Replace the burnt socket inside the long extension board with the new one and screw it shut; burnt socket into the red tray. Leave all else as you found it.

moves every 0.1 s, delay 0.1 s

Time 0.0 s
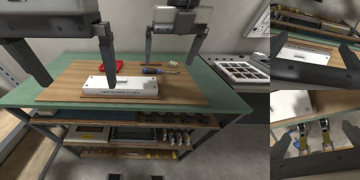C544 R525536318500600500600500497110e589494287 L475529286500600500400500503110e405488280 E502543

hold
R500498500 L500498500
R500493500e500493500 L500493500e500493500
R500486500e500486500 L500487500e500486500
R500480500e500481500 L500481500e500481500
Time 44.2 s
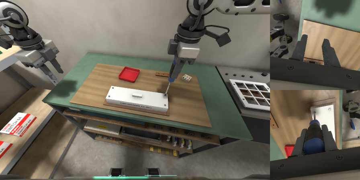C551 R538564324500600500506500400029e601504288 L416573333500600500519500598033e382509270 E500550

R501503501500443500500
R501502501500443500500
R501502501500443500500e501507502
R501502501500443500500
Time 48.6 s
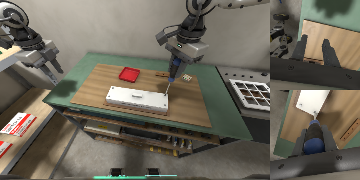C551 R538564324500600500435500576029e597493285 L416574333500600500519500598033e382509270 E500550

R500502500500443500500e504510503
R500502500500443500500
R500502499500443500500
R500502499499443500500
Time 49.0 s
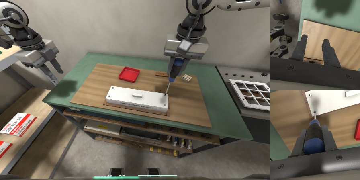C551 R538564324500600501400500503029e599497287 L416573333500600500519500598033e382509270 E500550

R500502499499443500500e503509503
R501502499499443500500
R501503499499443500500
R501502500499443500500
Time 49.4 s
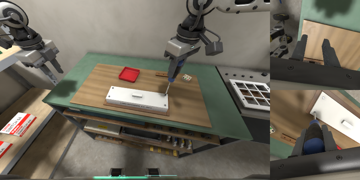C551 R538564324500600501430501428029e600501288 L416573333500600500519500598033e382509270 E500550

R501502500499443500500e502508502
R501502500500443500500
R501503500500443500500
R501503500500443500500e502508502
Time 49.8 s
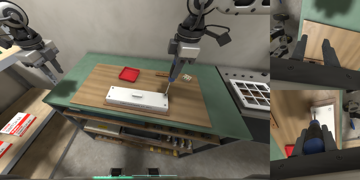C551 R538564324500600500506500400029e601505289 L416573333500600500519500598033e382509270 E500550

R501502501500443500500
R501502501500443500500
R501502501500443500500e501507502
R501502501500443500500
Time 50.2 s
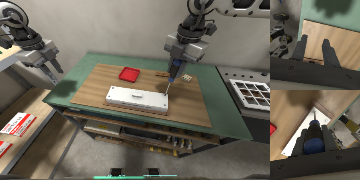C551 R538564324500600500578500437029e602508289 L416573333500600500519500598033e382509270 E500550

R500502501500444500500
R500502501500444500500e501506501
R500502501500447500500
R500502501501466500500
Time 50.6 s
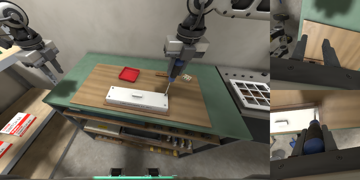C551 R538563324500600499599500512029e602510290 L416573333500600500519500598033e382509270 E500550

R500502500501486500500
hold
hold
R501499501500492501500
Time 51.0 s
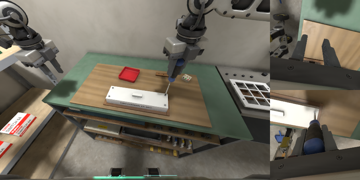C551 R538563323501600500597499524029e602510290 L416573333500600500519500598033e382509270 E500550

R501497500500489501500
R500496500500511500500
R499497499500539500500e498492499
R499498500500553500500
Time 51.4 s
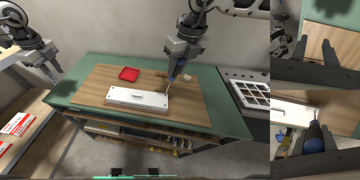C551 R538562323500600500600500505029e602509290 L416573333500600500519500598033e382509270 E500550

R500499500500555500500
R500500500500556500500
R499500500500556500500e498491498
R499500500500556500500
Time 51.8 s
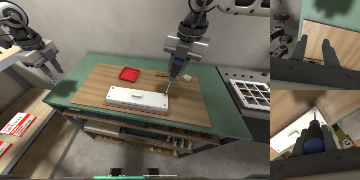C551 R538562323500600500572500430029e601506289 L416573333500600500519500598033e382509270 E500550

R500499500500556500500
R500500500500555500500
R499500501500555500500e497490498
R499500501500556500500
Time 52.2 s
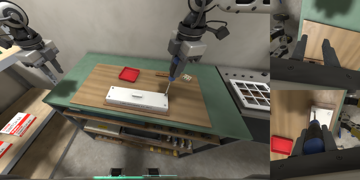C551 R538563323500600500497500400029e601503288 L416573333500600500519500598033e382509270 E500550

R500499501500556500500
R501500500500556499500
R501500501500556499500e497490497
R500499501500556500500
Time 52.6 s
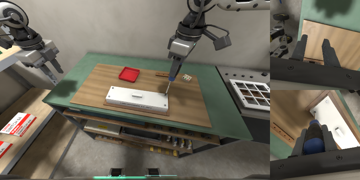C551 R538563324500600500424500435029e599500287 L416573333500600500519500598033e382509270 E500550

R500499500500556500500
R500500500500556500500e497490497
R500500500500555500500
R501499500500555499500
